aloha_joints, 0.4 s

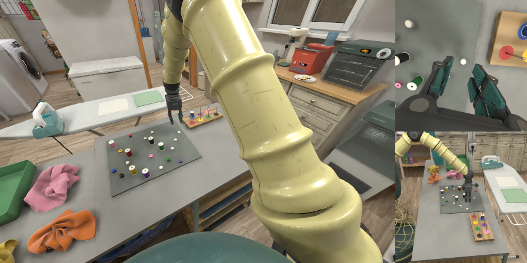R joints 135 -7 -2 89 8 -46 1, 834 -168 122, 1 0 -100, -5 -100 0, 41. Torso joints 569. Base. Camera 129 -31 627, 71 -28 -65, -37 -93 0
[2.362, -0.121, -0.028, 1.555, 0.141, -0.800, 0.015, 0.36, 0.569, 0.000, 0.000, 0.000]

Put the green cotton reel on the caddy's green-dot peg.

[2.433, -0.215, 0.057, 1.711, 0.190, -0.709, 0.087, 0.36, 0.569, 0.000, 0.000, 0.000]
